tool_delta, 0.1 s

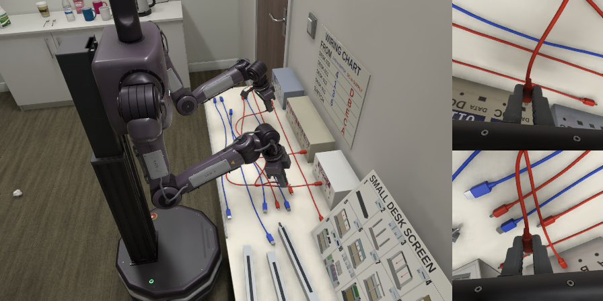R 162 863 821, 31 95 -6, 31 -4 95, 12. L 156 859 1278, 29 95 11, -38 1 92, 12. Base. Camera 1699, -3 65 76, 100 4 0

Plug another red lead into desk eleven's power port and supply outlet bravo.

R478535509495501483489 L507454500503501510488 B500500500
